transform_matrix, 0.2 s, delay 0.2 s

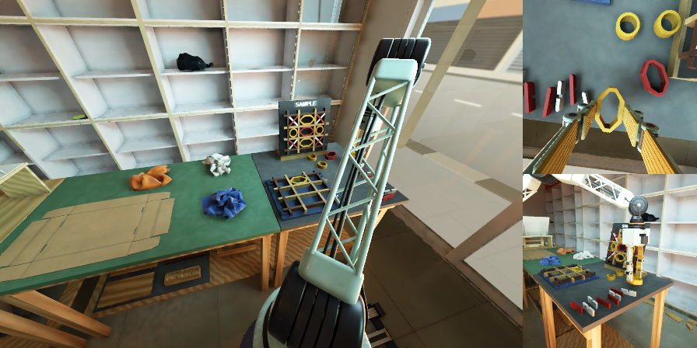R 226 -968 89, 0 -1 -100, 83 -56 1, 58. Base. Camera 37 145 651, 52 -59 -61, -75 -66 0
matrix: 0.562 0.827 0.003 0.226 0.827 -0.562 -0.009 -0.968 -0.006 0.008 -1.000 0.089; gripper: 0.058
base: 0.000 0.000 0.000

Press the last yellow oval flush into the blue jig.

matrix: 0.562 0.827 0.000 0.232 0.827 -0.562 0.001 -0.868 0.000 0.000 -1.000 0.101; gripper: 0.050
